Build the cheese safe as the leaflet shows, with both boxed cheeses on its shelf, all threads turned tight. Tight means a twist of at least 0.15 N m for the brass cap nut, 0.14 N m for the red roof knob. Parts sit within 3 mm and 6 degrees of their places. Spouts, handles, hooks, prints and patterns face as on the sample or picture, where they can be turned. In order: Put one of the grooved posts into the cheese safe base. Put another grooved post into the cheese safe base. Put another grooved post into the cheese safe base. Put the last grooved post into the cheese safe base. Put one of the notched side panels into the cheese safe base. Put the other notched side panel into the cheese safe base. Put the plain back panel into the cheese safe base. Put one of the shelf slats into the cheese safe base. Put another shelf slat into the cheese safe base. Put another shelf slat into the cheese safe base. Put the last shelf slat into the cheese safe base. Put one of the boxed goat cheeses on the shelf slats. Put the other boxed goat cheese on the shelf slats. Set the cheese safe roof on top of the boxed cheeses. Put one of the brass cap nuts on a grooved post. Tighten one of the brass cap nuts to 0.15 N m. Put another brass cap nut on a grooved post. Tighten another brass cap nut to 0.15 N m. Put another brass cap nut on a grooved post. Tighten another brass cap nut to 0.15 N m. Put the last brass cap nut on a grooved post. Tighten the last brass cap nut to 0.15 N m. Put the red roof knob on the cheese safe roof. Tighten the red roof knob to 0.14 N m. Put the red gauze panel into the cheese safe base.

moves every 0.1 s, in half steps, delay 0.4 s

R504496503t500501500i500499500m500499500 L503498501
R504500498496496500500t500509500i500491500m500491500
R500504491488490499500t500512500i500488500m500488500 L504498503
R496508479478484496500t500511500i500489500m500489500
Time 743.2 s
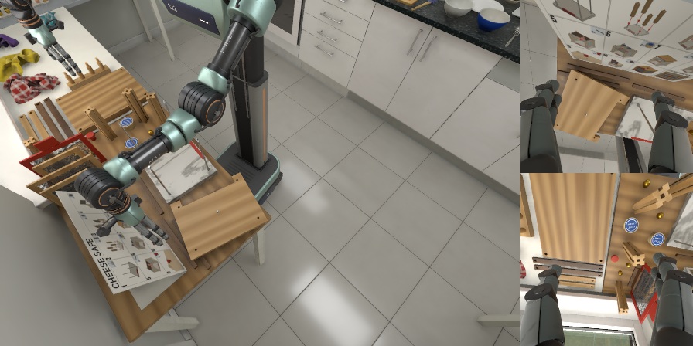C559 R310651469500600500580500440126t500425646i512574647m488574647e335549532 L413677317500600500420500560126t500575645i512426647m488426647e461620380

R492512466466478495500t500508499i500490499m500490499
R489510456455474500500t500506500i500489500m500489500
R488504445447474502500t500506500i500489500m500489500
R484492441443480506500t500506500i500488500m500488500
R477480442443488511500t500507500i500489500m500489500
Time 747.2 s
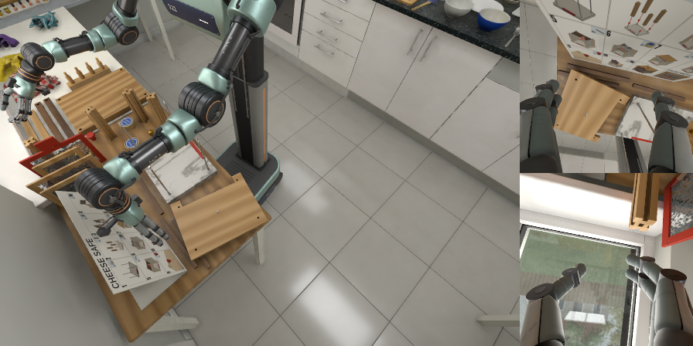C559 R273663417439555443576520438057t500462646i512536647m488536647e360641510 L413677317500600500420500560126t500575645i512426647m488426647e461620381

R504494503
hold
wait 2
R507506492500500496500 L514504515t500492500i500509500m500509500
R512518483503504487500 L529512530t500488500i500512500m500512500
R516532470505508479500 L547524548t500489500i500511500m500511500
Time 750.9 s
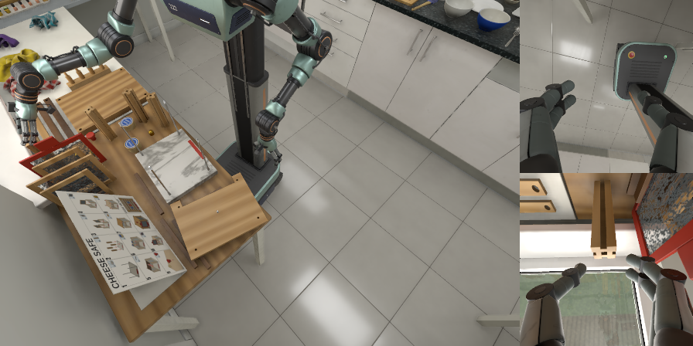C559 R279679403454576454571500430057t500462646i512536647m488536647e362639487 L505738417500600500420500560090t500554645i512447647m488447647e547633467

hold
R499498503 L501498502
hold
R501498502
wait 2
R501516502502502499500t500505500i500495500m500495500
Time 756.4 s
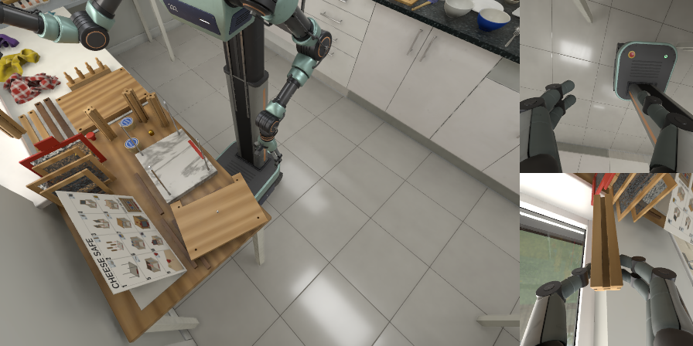C559 R298620390481576438596500471030t500477645i512523646m488524646e350624475 L505738417500600500420500560090t500554645i512447647m488447647e547633467

hold
hold
hold
B497501504
B488502515
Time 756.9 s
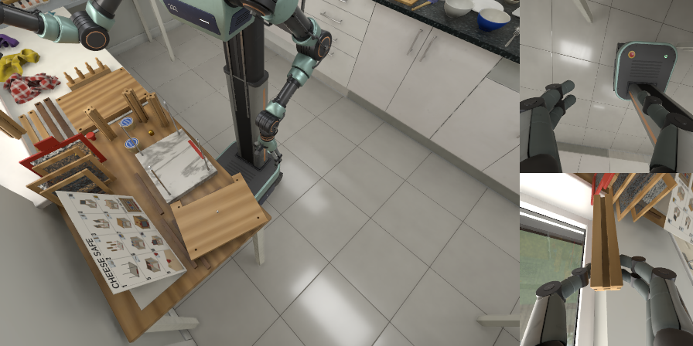C559 R298620390481576438596500471030t500477645i512523646m488524646e350624475 L505738417500600500420500560090t500554645i512447647m488447647e547633467

L504500503499500503500 B476504530
B463506545
R514486511498500501500 B453507557
L509498504 B447507565
B445507568
B446507567
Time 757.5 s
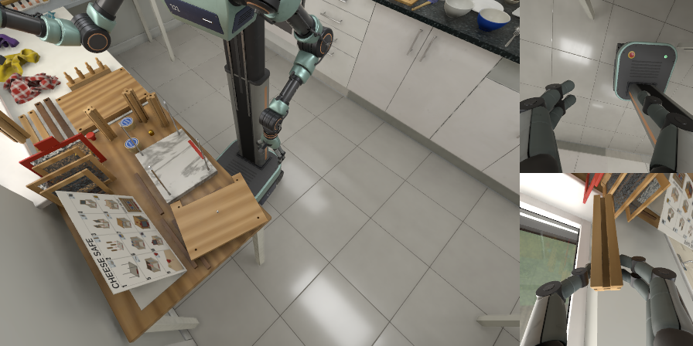C559 R305621385485576437597500476030t500477645i512523646m488524646e354624473 L511738422500600500417500556090t500554645i512447647m488447647e551633474

B449507564
B455506556
B464505545
B475503532
B489502515
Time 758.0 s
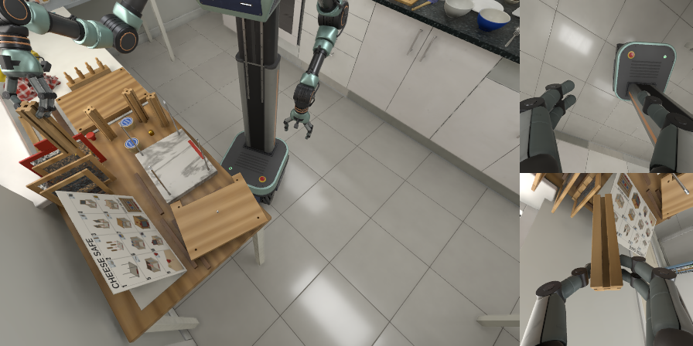C559 R355619373500576435600500500030t500477645i512523646m488524646e379624469 L545738458499600500406499535090t500554645i512447647m488447647e570633517

hold
hold
hold
hold
hold
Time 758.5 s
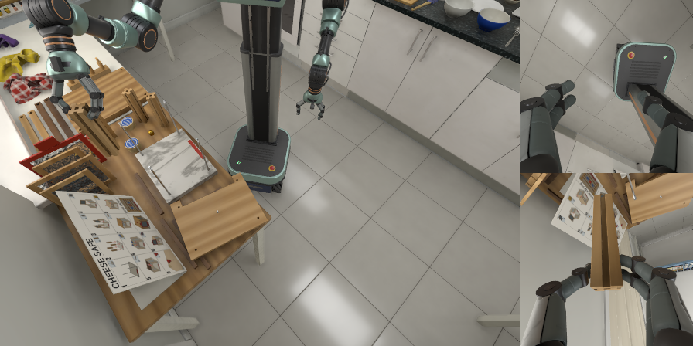C559 R384619372509576435599500515030t500477645i512523646m488524646e394624468 L560738483499600499402499520090t500554645i512447647m488447647e576633545

hold
hold
hold
hold
R513506500500492500500
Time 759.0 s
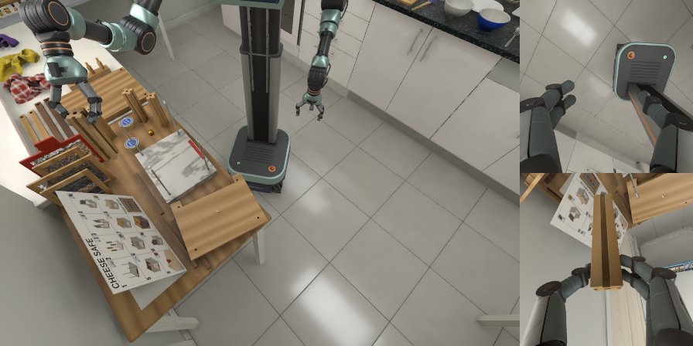C559 R383620369510576436599500515030t500477645i512523646m488524646e393624468 L559738481500600500402500521090t500554645i512447647m488447647e576633544

R531512500500480500500
R552522496500466500500
R570532492502456499500
R575536489502452499500
R571534489502454499500
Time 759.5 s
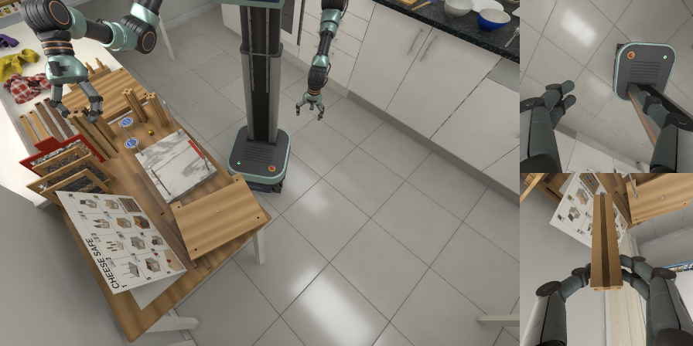C559 R384621369511576436599500517030t500477645i512523646m488524646e394624468 L559738482500600500402500521090t500554645i512447647m488447647e576633544

R555526493500464500500
R537514497500476500500
R516504501
hold
R500498504500500500500
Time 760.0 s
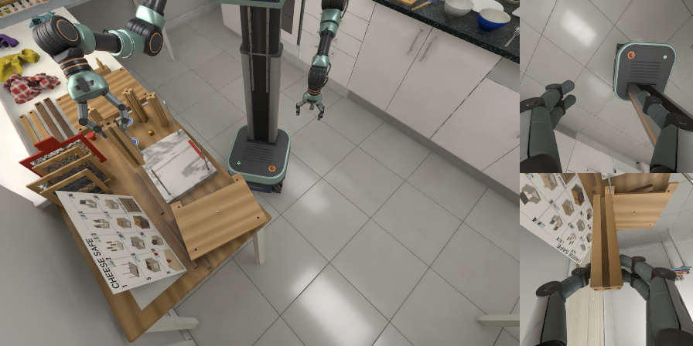C559 R401630367535577446585499553030t500477645i512523646m488524646e400624464 L559738482500600500402500521090t500554645i512447647m488447647e576633544

hold
hold
R501496502
R501498502
R500502500
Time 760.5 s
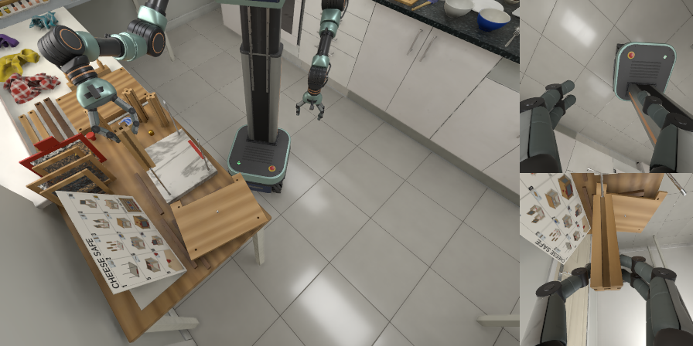C559 R406632366541577450578499562030t500477645i512523646m488524646e403624463 L559738482499600500402500521090t500554645i512447647m488447647e576633544

R498504501500498500500
R499504503
R499506503
R501506502
R501506502
R501506502
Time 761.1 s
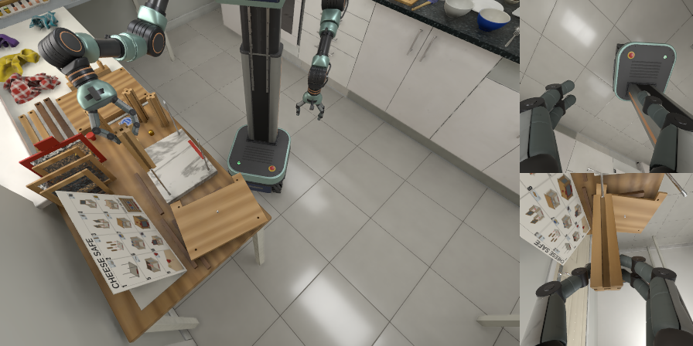C559 R406633366541577451578498563030t500477645i512523646m488524646e403624463 L559738482499600500402500521090t500554645i512447647m488447647e576633544

R500504504
R500500504
hold
hold
hold
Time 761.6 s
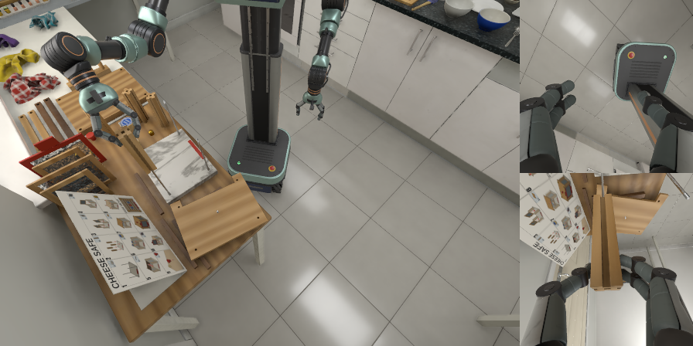C559 R406636365541577451578498563030t500477645i512523646m488524646e403624463 L559738482499600500402500521090t500554645i512447647m488447647e576633544

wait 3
R499516503
R500538504
R500558504
R501566502
R501576502
R499576503497500499500
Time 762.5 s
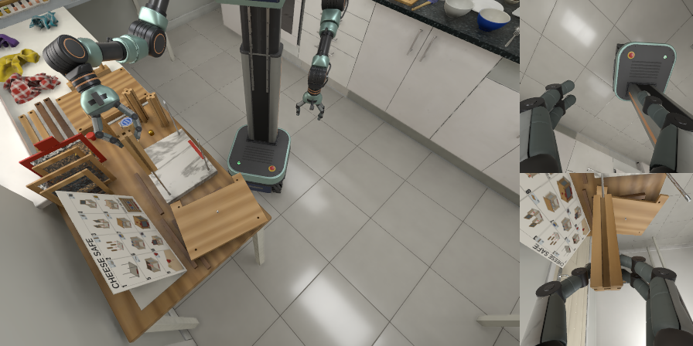C559 R406639366541577451578498563030t500477645i512523646m488524646e403625464 L559738482499600500402500521090t500554645i512447647m488447647e576633544

R500576504
R500572504
R501572502
R501572502
R502570504
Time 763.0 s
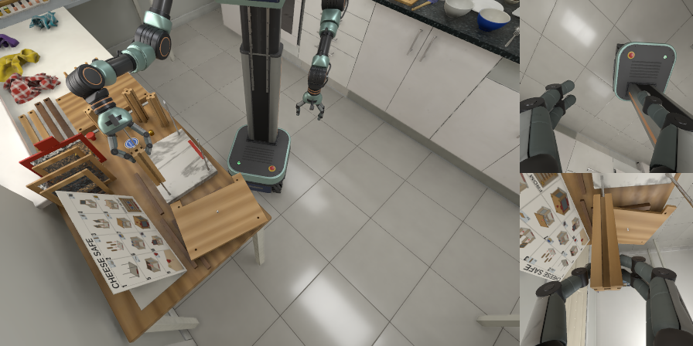C559 R406659366542576450578498563030t500477645i512523646m488524646e405631468 L559738482499600500402500521090t500554645i512447647m488447647e576633544

R500560504
R500544504
R499526503
R499518503
R499514503
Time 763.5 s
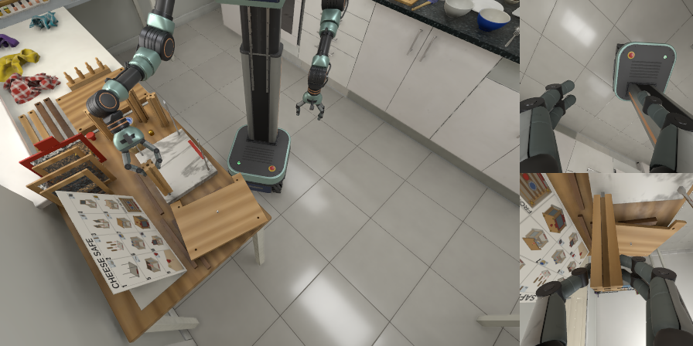C559 R406679366542576450578498563030t500477645i512523646m488524646e407633470 L559738482499600500402500521090t500554645i512447647m488447647e576633544

R499508503
hold
hold
Rt500512496i500489497m500489497
R501496502t500501500i500499500m500499500
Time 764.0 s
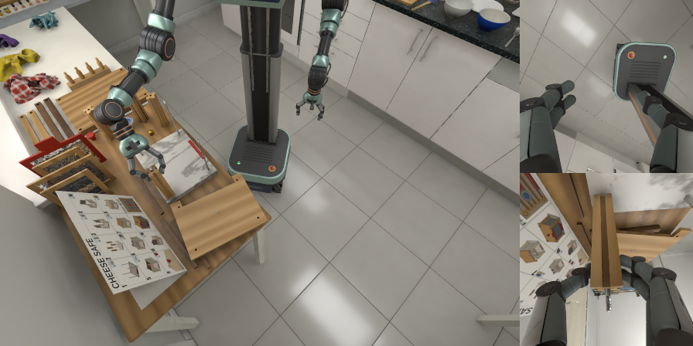C559 R406687366542576450578499563030t500477644i512523646m488524646e407633470 L559738482499600500402500521090t500554645i512447647m488447647e576633544

Rt500499500i500501500m500501500
Rt500498500i500503500m500503500
Rt500497500i500504500m500504500
Rt500492500i500508500m500508500
Rt500489500i500510500m500509500
hold
R499498503
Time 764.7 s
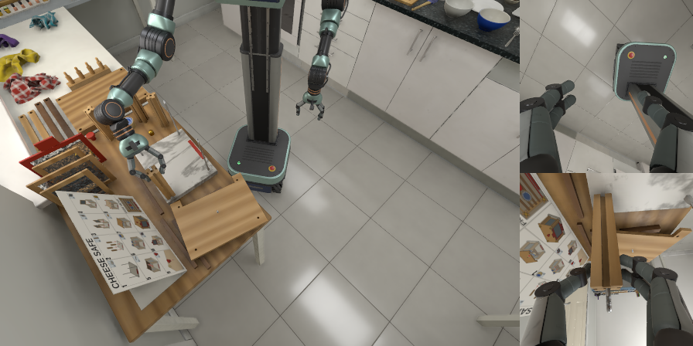C559 R406686366541576450578499563034t500474645i512526647m488526647e407633470 L559738482499600500402500521090t500554645i512447647m488447647e576633544

Rm500502500
hold
R501488502
R501474502
R501452502
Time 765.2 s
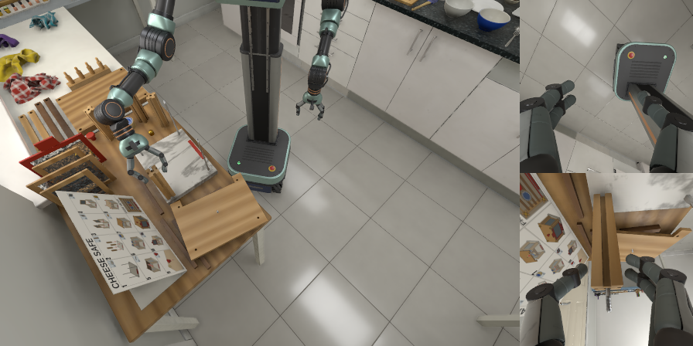C559 R406686366541576450578499563055t500463645i512536647m488535647e407633470 L559738482499600500402500521090t500554645i512447647m488447647e576633544

R502432504500504500500
R506426512501514502500
R514430524504526503500
R518446527503526501500
R514464522500518500500
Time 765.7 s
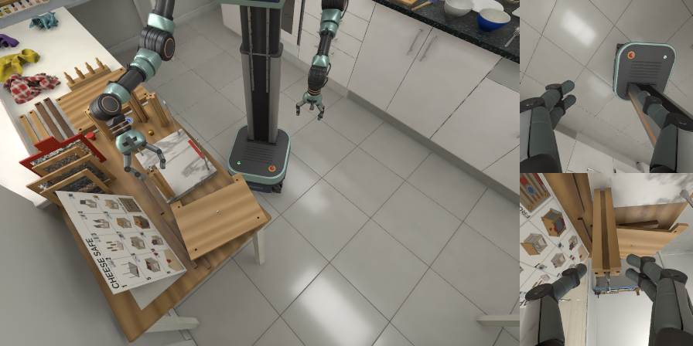C559 R406679366541576450578499562056t500463645i512536647m488536647e407634470 L559738482499600500402500521090t500554645i512447647m488447647e576633544

R509480513500510500500
R503492505500504500500
R501498502
hold
hold
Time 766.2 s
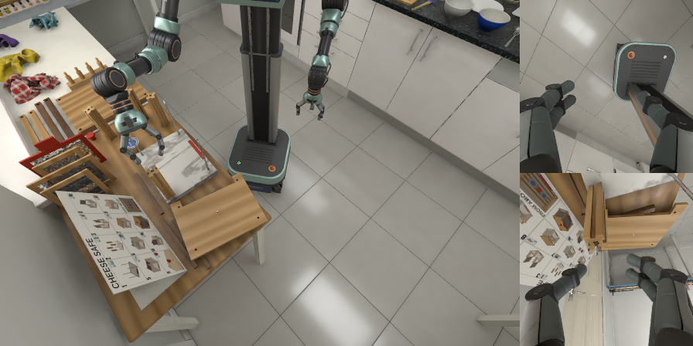C559 R409665371530578445588499547056t500463645i512536647m488536647e410640477 L559738482499600500402500521090t500554645i512447647m488447647e576633544

B496498494
B486492482
B474486466
B463480452
B454476440
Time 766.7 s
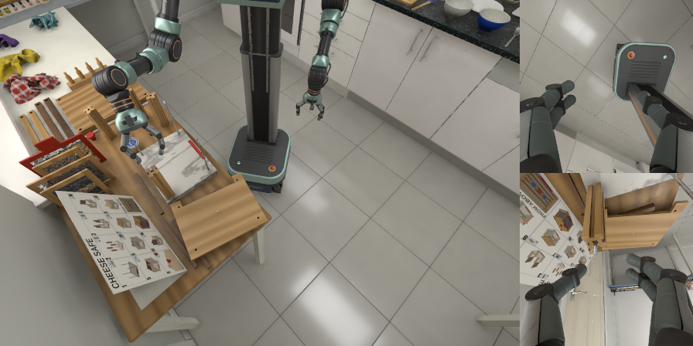C559 R409665371530578444589499546056t500463645i512536647m488536647e410640478 L559738482499600500402500521090t500554645i512447647m488447647e576633544

B449473433
B447473431
B450475434
B454477438
B463481450
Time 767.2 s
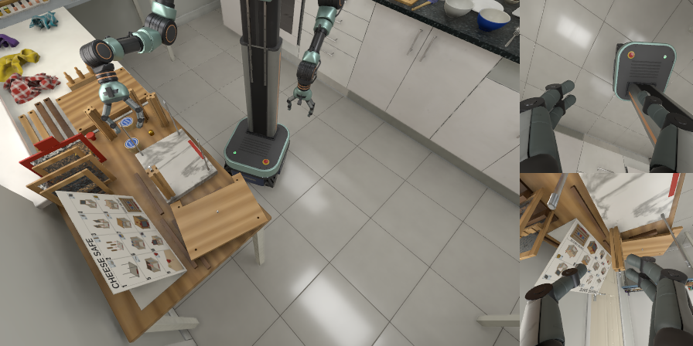C559 R379665408520578440595499530056t500463645i512536647m488536647e400641508 L546738492499600500407500537090t500554645i512447647m488447647e574632550

B473485463
B486492480
hold
L501502493
hold
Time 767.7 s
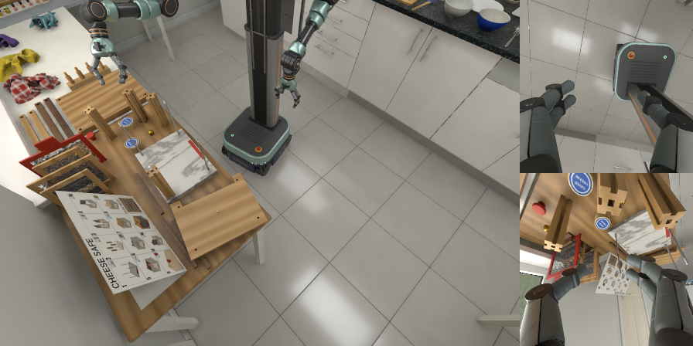C559 R350664464506577437600499508056t500463645i512536647m488536647e393640558 L531738508499600499418500557090t500554645i512447647m488447647e571633558

hold
hold
hold
hold
hold
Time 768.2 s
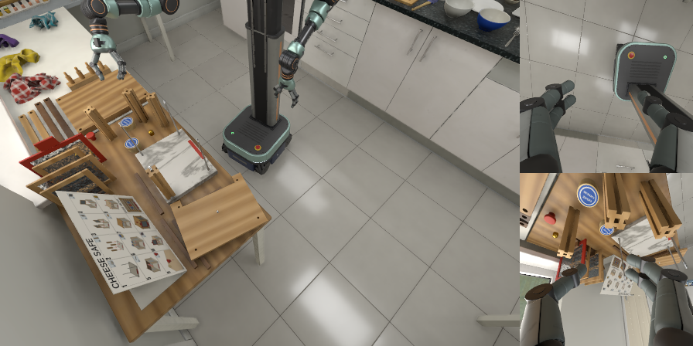C559 R348665467505578437600499506056t500463645i512536647m488536647e393640566 L530738508499600500419499558090t500554645i512447647m488447647e571633559

hold
hold
R507512505500506500500
R514528511498512501500
R523548515498518501500
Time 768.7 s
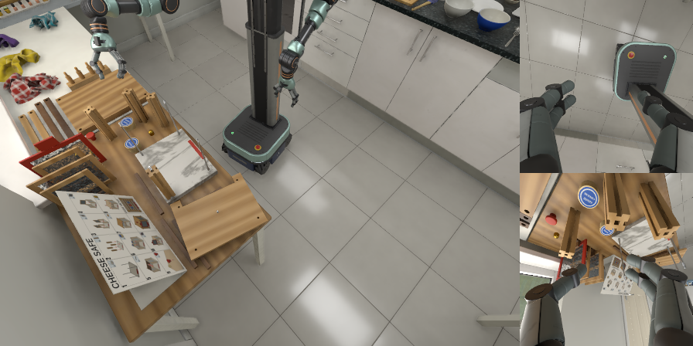C559 R348665469505578437600499506056t500463645i512536647m488536647e393640566 L530738509499600500419500558090t500554645i512447647m488447647e571633559

R528556515498524501500
R523548511498520501500
R515532508498514501500
R507518505498508501500
hold
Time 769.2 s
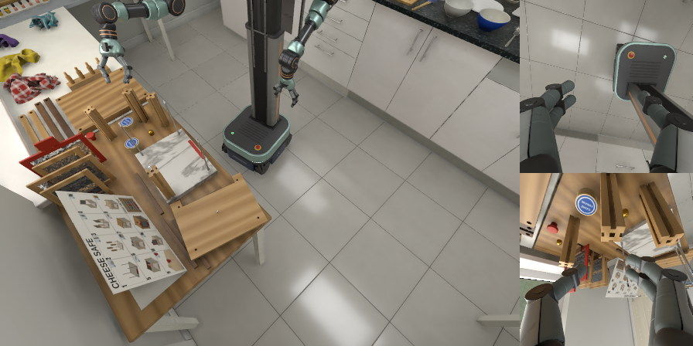C559 R351673471498577437600499495056t500463645i512536647m488536647e398644569 L530738509499600500419500558090t500554645i512447647m488447647e571633559

R501498502
hold
R501500502t500504501i500496500m500496500
R501516502t500505501i500495500m500495500
R501532502i500495500m500495500
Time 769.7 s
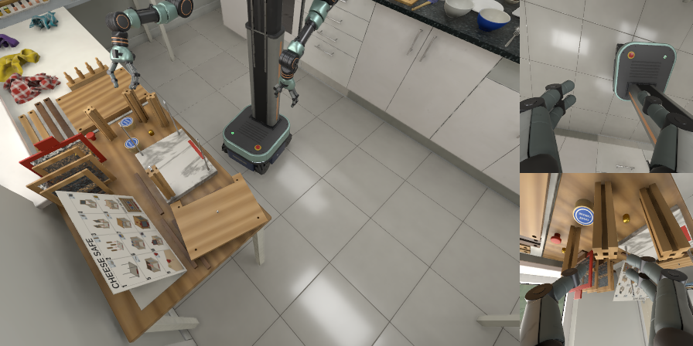C559 R354679472491576436599500486056t500463645i512536647m488536647e405648572 L530738509499600500419500558090t500554645i512447647m488447647e571633559

R501544502t500503500
R501548502t500510498i500492499m500492499
R501538502t500501500i500499500m500499500
R501522502
R501508502501500502500
Rt500498500
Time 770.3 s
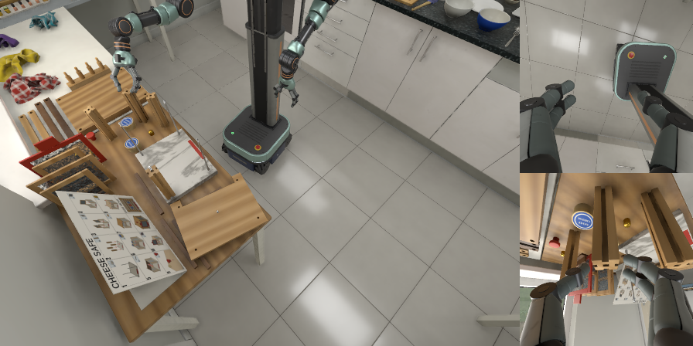C559 R354686471491576436599500486047t500468646i512532647m488531647e406649572 L530738509499600500419500558090t500554645i512447647m488447647e571633559

hold
hold
R501500502t500505500i500496500m500496500
Rt500510500i500490500m500495500
Rt500505500i500490500m500495500
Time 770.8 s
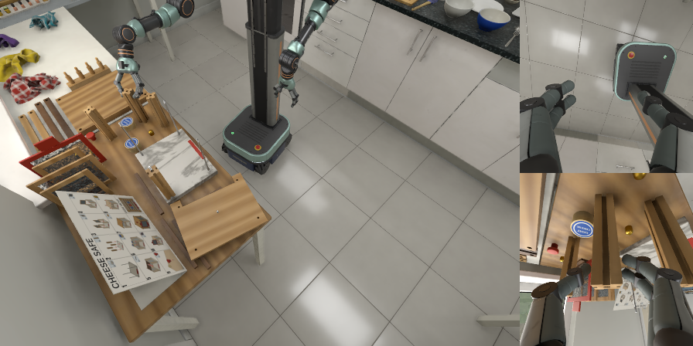C559 R354692471491577437599501486044t500469646i512530647m488530647e407649572 L530738509499600500419500558090t500554645i512447647m488447647e571633559

Rt500505500i500495500m500495500
Rt500500499i500501500m500495500
Rm500498500
Rt500511497i500491498m500494498
Rt500521493i500483495m500487496
Rt500527489i500478492m500480493
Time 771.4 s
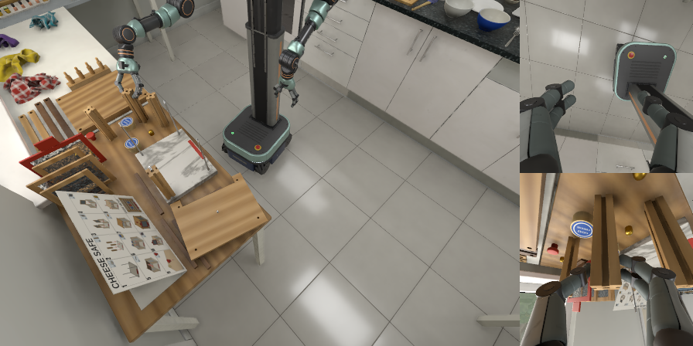C559 R354692471491577437599500486033t500474646i512524647m488525647e407649572 L530738509499600500419500558090t500554645i512447647m488447647e571633559

hold
R501496502m500480493
R501480502t500524490
R503458501
R504432496500494500500
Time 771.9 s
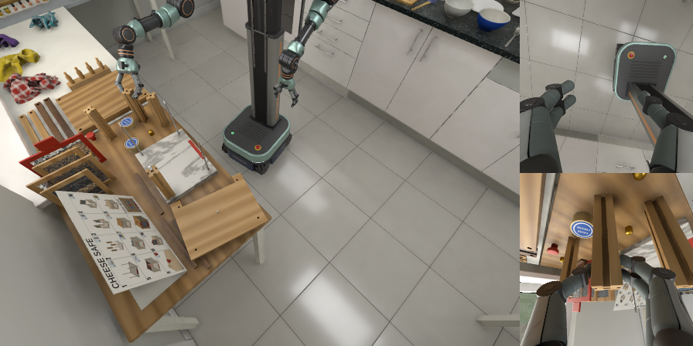C559 R354692471491577437599500486030t500477645i512524647m488523647e407649572 L530738509499600500419500558090t500554645i512447647m488447647e571633559

R508412489500490500500
R511402481500488500500
R512396476499488498500
R514396475499488498500
R514394475500486500500
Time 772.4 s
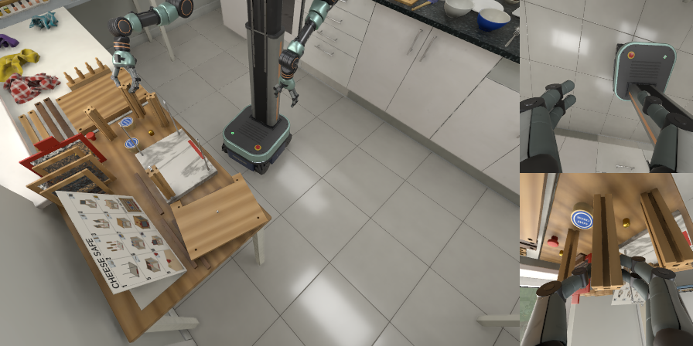C559 R354682470493577436599500489030t500477645i512524647m488523647e406648571 L530738509499600500419500558090t500554645i512447647m488447647e571633559

R515402477500486500500
R514412479500488500500
R510430484500492500500
R506452490500494500500
R504476496
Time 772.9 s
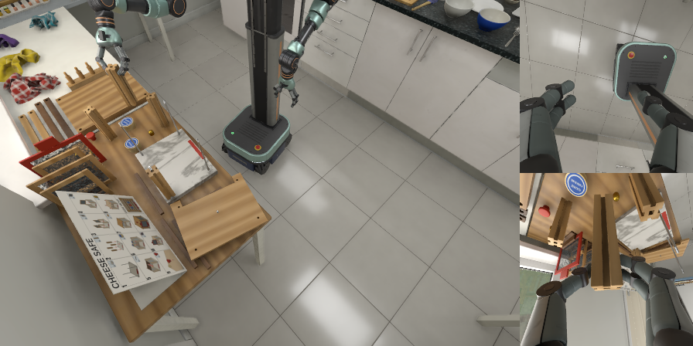C559 R358654464501577436600500501030t500477645i512524647m488523647e401642561 L530738509499600500419500558090t500554645i512447647m488447647e571633559

hold
hold
hold
hold
hold
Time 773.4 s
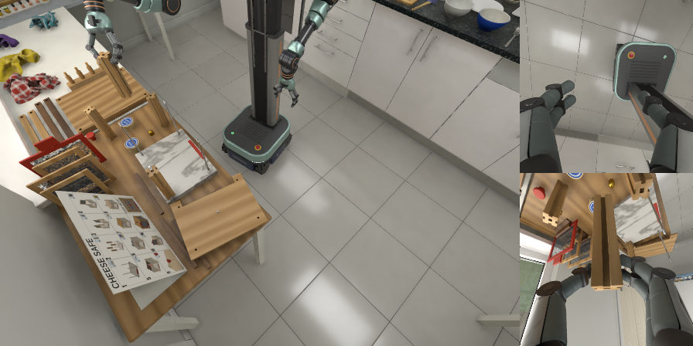C559 R360641460505577436600500507030t500477645i512524647m488523647e398636553 L530738509499600500419500558090t500554645i512447647m488447647e571633559

R499498503
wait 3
B500501504
B502504515
B504509530
B505514545
B506519558
R508496498 B507521566
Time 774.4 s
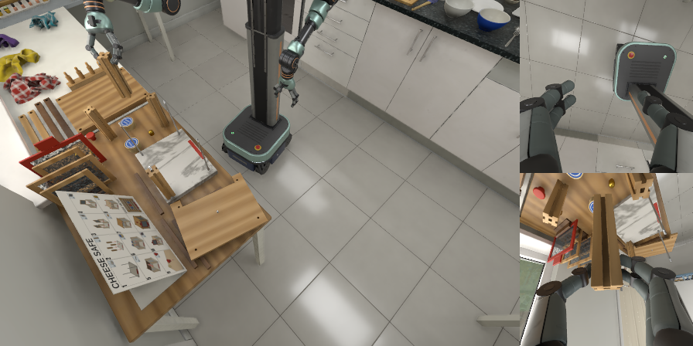C559 R360642459505577436600500507030t500477645i512524647m488523647e398636553 L530738509499600500419500558090t500554645i512447647m488447647e571633560

B508521568
B507521569
B507520565
B506517556
B504513543
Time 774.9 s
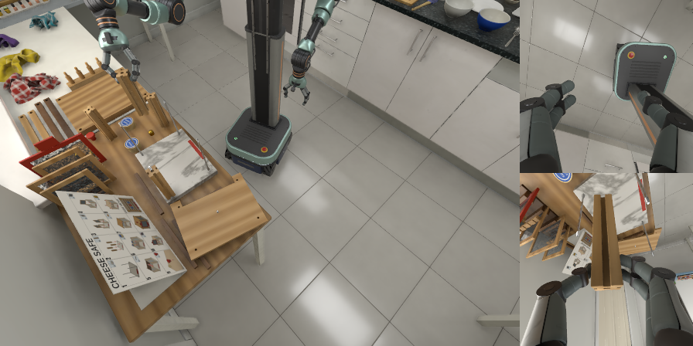C559 R388642431516577438597500525030t500477645i512524647m488523647e408636530 L546738511500600500410500543090t500554645i512447647m488447647e577633568

B502508527
B501504512
hold
hold
hold
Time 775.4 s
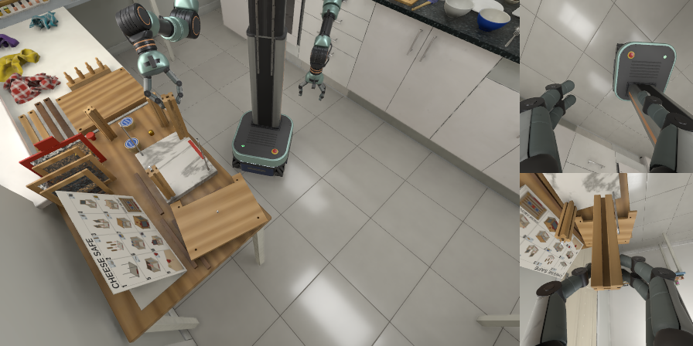C559 R429642404529577443589500546030t500477645i512524647m488523647e427636505 L566738518499600500402499521090t500554645i512447647m488447647e583633580

hold
hold
hold
hold
Rt500523491i500478492m500479492
